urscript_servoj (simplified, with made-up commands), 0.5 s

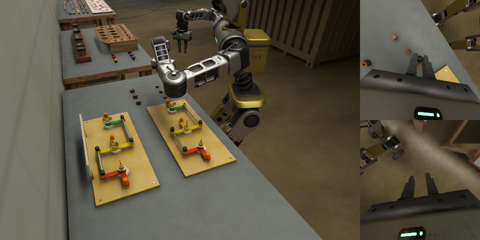R joints 129 89 -119 137 -82 97 -18, 280 -321 962, 0 0 -100, 91 -41 0, 28. L joints 78 34 -73 114 -86 91 -40, 359 53 942, -11 -23 -97, -88 48 -1, 14. Torso joints 374. Base. Camera 270 1192 1496, 2 -82 -58, -100 -1 -1
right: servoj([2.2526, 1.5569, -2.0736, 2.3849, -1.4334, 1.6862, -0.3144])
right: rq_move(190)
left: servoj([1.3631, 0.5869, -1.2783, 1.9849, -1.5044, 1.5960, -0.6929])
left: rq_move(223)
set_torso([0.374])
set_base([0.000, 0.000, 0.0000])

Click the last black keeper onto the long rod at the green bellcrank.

right: servoj([2.2527, 1.5561, -2.0736, 2.3854, -1.4339, 1.6865, -0.3134])
left: servoj([1.2874, 0.9916, -1.1926, 2.2541, -1.3697, 1.6654, -1.1356])
left: rq_move(239)
set_base([0.000, 0.000, 0.0004])
